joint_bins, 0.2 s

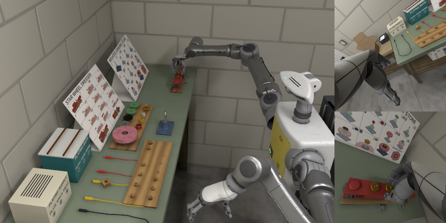R joints 67 106 -81 71 100 -47 18, 504 -860 90, 0 0 -100, 82 -57 0, 28, tips 15 28 134, 26 73 135, 7 72 135, -11 44 71. L joints 18 89 21 137 89 -93 52, 461 400 202, 0 0 -100, -100 0 0, 104, tips 9 10 133, 25 -112 135, 7 -113 135, -11 -113 131. Torso joints 614. Base. Camera 610 1180 1083, -1 -85 -53, -100 2 0

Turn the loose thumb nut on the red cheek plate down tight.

128 128 128 129 128 128 129 69 128 128 128 128 128 128 128 128 128 128 128 128 128 128 128 128 128 128 128 255 128 128 128 128 128 128 128 128 128 128 128 128 128 128 128 128
